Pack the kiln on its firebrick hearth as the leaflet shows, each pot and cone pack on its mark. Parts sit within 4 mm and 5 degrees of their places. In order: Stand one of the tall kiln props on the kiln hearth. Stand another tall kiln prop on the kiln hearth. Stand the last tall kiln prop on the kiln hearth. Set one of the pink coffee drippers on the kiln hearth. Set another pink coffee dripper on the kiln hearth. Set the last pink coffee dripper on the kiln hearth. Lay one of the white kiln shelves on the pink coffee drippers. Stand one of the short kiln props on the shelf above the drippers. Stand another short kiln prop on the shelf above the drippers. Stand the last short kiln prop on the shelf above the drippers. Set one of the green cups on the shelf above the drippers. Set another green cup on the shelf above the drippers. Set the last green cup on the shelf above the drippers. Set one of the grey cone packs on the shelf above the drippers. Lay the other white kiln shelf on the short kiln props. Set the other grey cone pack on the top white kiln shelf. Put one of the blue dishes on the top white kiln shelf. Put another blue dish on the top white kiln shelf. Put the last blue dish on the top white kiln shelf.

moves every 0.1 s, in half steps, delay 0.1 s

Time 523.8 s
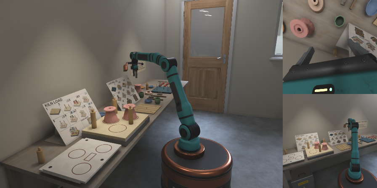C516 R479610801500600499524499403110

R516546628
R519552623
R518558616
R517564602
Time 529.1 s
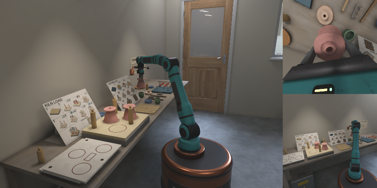C516 R496622808500600500524500403089

R519450361
R513452361
R506456360
R500460359
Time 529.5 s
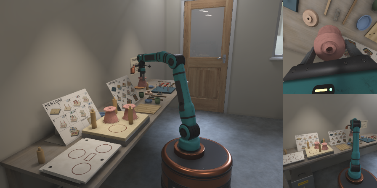C516 R499614785500600500525500403089

R492464358500498500500
R487468358
R483472358
R479474358497498501500
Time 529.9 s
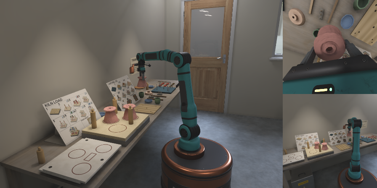C516 R497609761500600501526501403089

R474476359
R470478359
R468480358500498500500
R467480360
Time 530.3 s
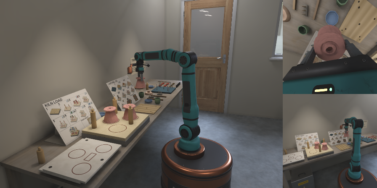C516 R493606738500600500527500404089

R467480360
R467482360499498502500
R465482359
R465482359499498502500
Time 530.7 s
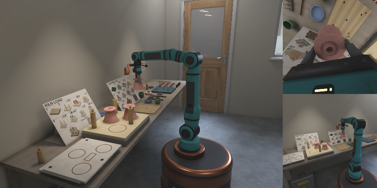C516 R487604714500600500528500404089

R465480359
R465480359
R465482359498498499500
R465482359
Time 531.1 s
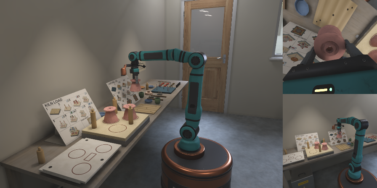C516 R482602691500600501528501404089

R463482358497496501500
R465482359499498502500
R465484359499498502500
R465486359
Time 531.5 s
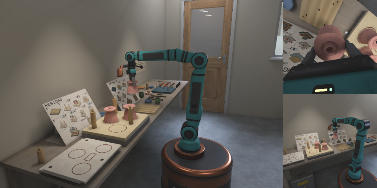C516 R476599668500600500530500405089

R463486358
R463486358498498499500
R463486358
R463486358499498502500
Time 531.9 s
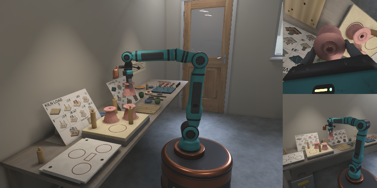C516 R470598644500600500531500405089

R463486358499498502500
R463486358
R462488360
R463488358498498499500
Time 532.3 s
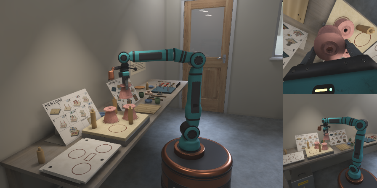C516 R464596621500600501532501405089

R465490359
R466494357
R468500358499498502500
R470508359
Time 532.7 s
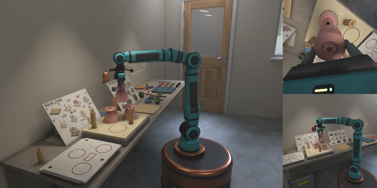C516 R458596597500600500532500405089

R473522360
R478540365
R486564377
R493582394
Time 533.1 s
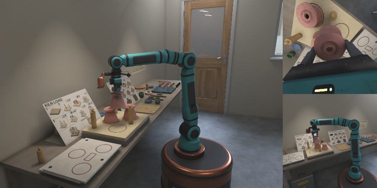C516 R454600574500600501533501406089

R498592418
R501594439
R502584461
R504574477
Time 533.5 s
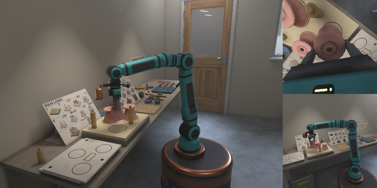C516 R454616560500600500533500406089

R503554493
R501538498
R502520501
hold
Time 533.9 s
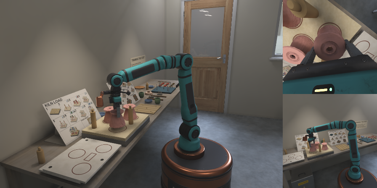C516 R454626558500600500533500406089

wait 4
R501496503
R500496504
hold
hold
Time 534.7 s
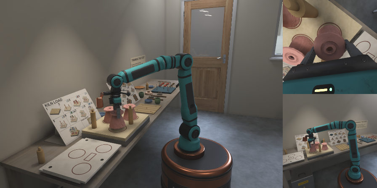C516 R454627558500600500533500406089

R503494503
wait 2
R502502501
R502510501
R502516501
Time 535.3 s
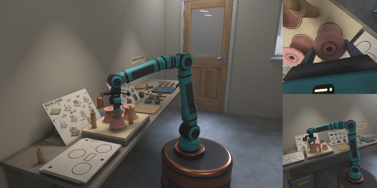C516 R454628559500600500533500406089

R502516501
R504512502
R504508502
R503506503
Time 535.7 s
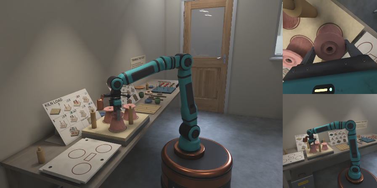C516 R454631559500600500533500406089

R501504503
hold
R502500501500500500518
R502498501
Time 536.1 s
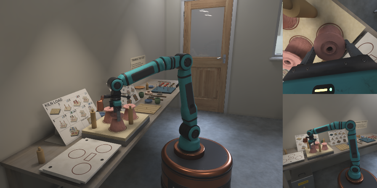C516 R454632559500600500533500406089

hold
hold
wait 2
R501484503
R501466503
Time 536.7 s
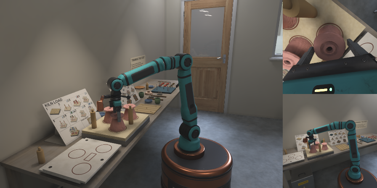C516 R454632559500600500533500406107

R502442501
R504428495
R511430481500496504500
R516444461501494507500
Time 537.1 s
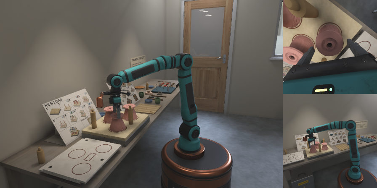C516 R454625558500600500533500406107

R525470435503488517500
R529492412507482527460
R534512397512472541460
R532524391518466552460
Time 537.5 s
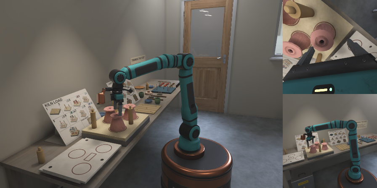C516 R457619549492600502538505408106

R531532393524460559460
R527536396529460562460
R528538401534460561500
R526542404536462560500
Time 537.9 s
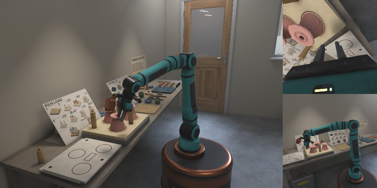C516 R462624531460591510551531420026

R527544407539464559500
R527546407542468558500
R527544407546470558500
R526544404548474559500
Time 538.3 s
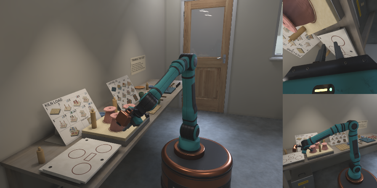C516 R466631515429569516549564441026

R521544404551478558500
R516550406551482558500
R508560409552486554500
R498570413551490552500
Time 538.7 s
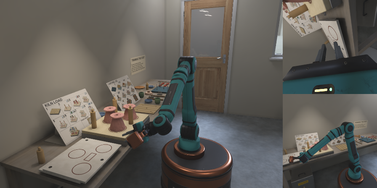C516 R470640499409536520529591470026

R484576425542494543500
R468572439532496532500
R453556463520498520500
R446536484510500511500
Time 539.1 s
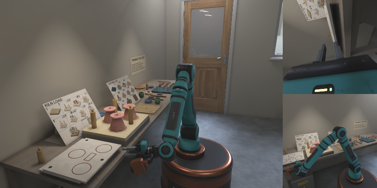C516 R468652485402506521505600495026

R450518499
R460506506
R477498507
hold
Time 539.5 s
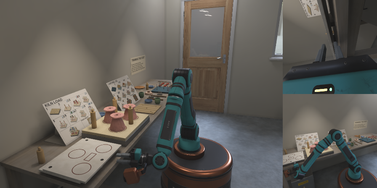C516 R459657483402500521500600500026

R499496502
hold
hold
R490498502
R480496504
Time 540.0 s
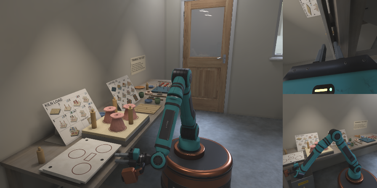C516 R458657483402500521500600500026

R464496508
R456496511
R450496513
R453496512
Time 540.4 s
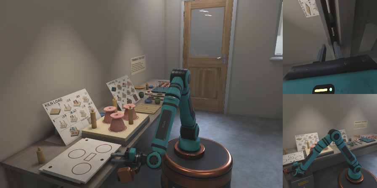C516 R452657484402500521500600500026

R462496511
R472496509
hold
R494496504
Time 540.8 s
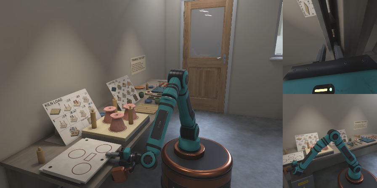C516 R445657485402500521500600500026

hold
R501496503500500500474
hold
R502496501
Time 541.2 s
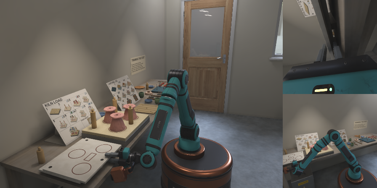C516 R445657486402500521500600500012

hold
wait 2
R512494497
R523494493
R542496486
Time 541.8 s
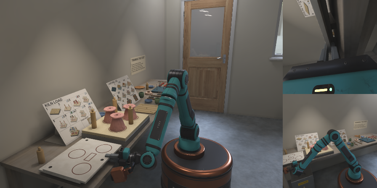C516 R445658485402500521500600500010

R553496480
R559496476
R554496478
R543496482
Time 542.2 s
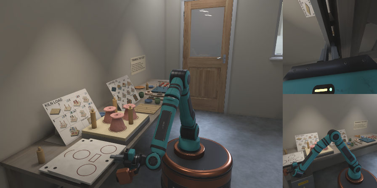C516 R453658482402500522500600500010

R534496487
hold
R512496499500498500510
R506496501
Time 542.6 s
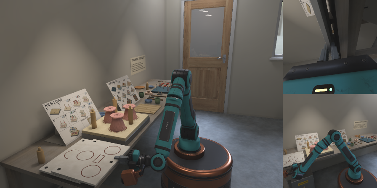C516 R458658480402500521500600500010

R504496500
hold
R499498502
R489498504
